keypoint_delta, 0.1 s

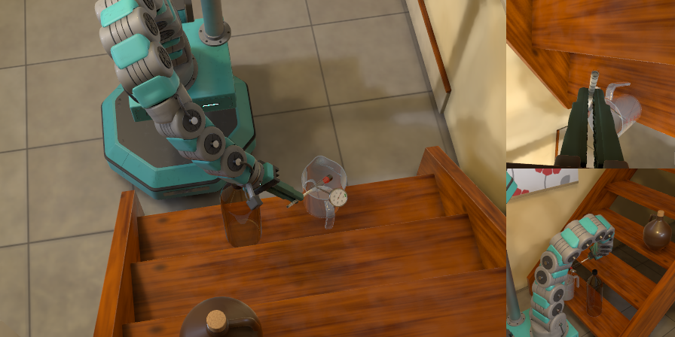R 43 1670 774, 68 73 -5, -73 67 -12, 5. Camera 1812, -3 89 45, 100 3 0

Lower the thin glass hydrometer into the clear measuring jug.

R504495521499504502492507493
